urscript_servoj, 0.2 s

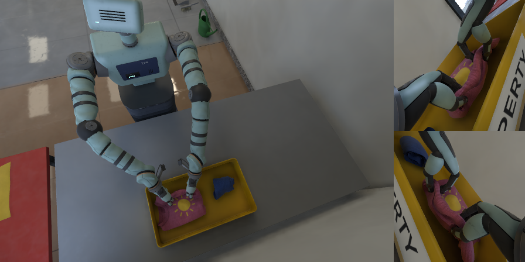R joints 94 26 -104 52 77 -28 57, 711 -37 38, 15 6 -99, 92 35 16, 4, tips 15 34 103, 18 51 105, 3 51 104. L joints 107 21 -143 54 14 2 137, 712 69 36, 15 -8 -99, -89 41 -17, 3, tips 14 -34 103, 18 -50 105, 4 -50 104. Torso joints 214. Base. Camera 782 41 998, -36 16 -92, 32 95 4
servoj([1.6475, 0.4507, -1.8158, 0.9096, 1.3525, -0.4854, 1.0005]) # right
rq_move(242) # right
set_thumb([0.015, 0.034, 0.103]) # right
set_index([0.018, 0.051, 0.105]) # right
set_middle([0.003, 0.051, 0.104]) # right
servoj([1.8730, 0.3637, -2.4984, 0.9375, 0.2405, 0.0407, 2.3930]) # left
rq_move(247) # left
set_thumb([0.014, -0.034, 0.103]) # left
set_index([0.018, -0.050, 0.105]) # left
set_middle([0.004, -0.050, 0.104]) # left
set_torso([0.214])
set_base([0.000, 0.000, 0.0000])

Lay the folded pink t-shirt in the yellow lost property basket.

servoj([1.6510, 0.4663, -1.8347, 0.9306, 1.2917, -0.4731, 1.0707]) # right
rq_move(255) # right
set_thumb([0.015, 0.049, 0.097]) # right
set_index([0.017, 0.040, 0.101]) # right
set_middle([0.003, 0.046, 0.102]) # right
servoj([1.8545, 0.3633, -2.4605, 0.9217, 0.2324, 0.0189, 2.3771]) # left
rq_move(255) # left
set_thumb([0.015, -0.048, 0.097]) # left
set_index([0.017, -0.039, 0.100]) # left
set_middle([0.004, -0.046, 0.102]) # left
set_base([0.000, 0.000, -0.0002])
